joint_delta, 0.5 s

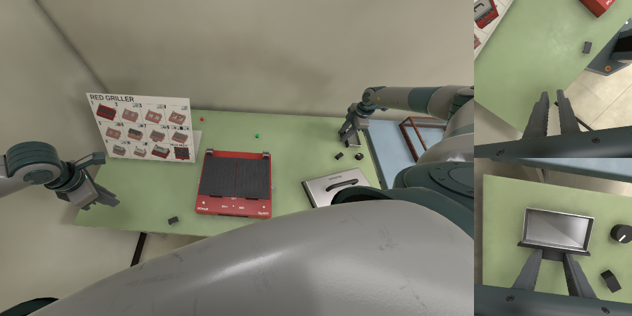R joints 54 70 -94 62 -82 52 -77, 472 -712 14, 0 0 -100, -92 39 0, 39. L joints 69 65 -91 135 69 -82 6, 407 308 194, 0 0 -100, -91 -42 0, 17. Torso joints 932. Base. Camera 117 -22 779, 46 -15 -87, -32 -95 0

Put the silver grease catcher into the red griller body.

R542544509566471546531491 L500501500501499500500500 B500500500
